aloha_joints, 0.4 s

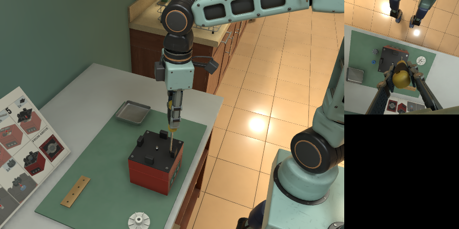R joints 38 0 43 110 0 69 -26, 404 37 339, 0 0 -100, -52 86 0, 31. Torso joints 434. Base. Camera 223 575 855, 24 -70 -67, -93 -36 5
[0.655, 0.007, 0.754, 1.923, -0.001, 1.212, -0.446, 0.23, 0.434, 0.000, 0.000, 0.000]

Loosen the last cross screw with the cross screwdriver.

[0.677, -0.012, 0.678, 1.919, 0.012, 1.228, 0.344, 0.00, 0.435, 0.000, 0.000, 0.000]
